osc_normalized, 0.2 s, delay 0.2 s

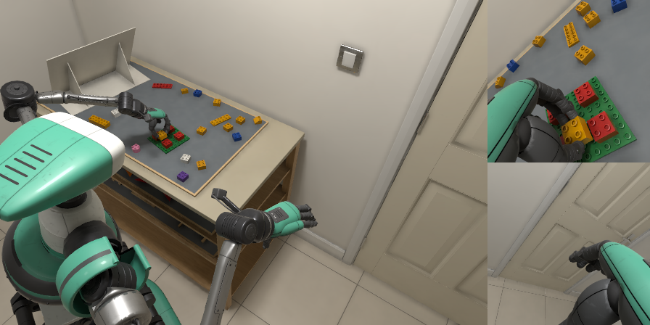R 469 -356 330, 27 0 -96, 96 1 27, 96, tips 15 -12 123, 21 106 124, 4 106 125, -13 107 122, -28 104 102. L 477 406 66, 1 -5 -100, -98 -20 0, 26, tips 15 -26 124, 24 -66 125, 6 -67 125, -10 -42 56, -22 -41 51. Base. Camera 100 -685 1071, 41 55 -73, 82 -57 2

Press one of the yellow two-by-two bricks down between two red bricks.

[0.000, 0.000, 0.000, 0.000, 0.000, 0.000, -1.00, 0.000, 0.000, 0.000, 0.000, 0.000, 0.000, 0.000, 0.000, 0.000, 0.000, 0.000, 0.000, 0.000, 0.000, 0.000, -0.003, 0.004, -0.024, 0.000, 0.000, 0.000, 0.77, 0.000, 0.000, 0.000, 0.000, 0.000, 0.000, 0.000, 0.000, 0.000, 0.000, 0.000, 0.000, 0.000, 0.000, 0.000, 0.000, 0.000, 0.000]
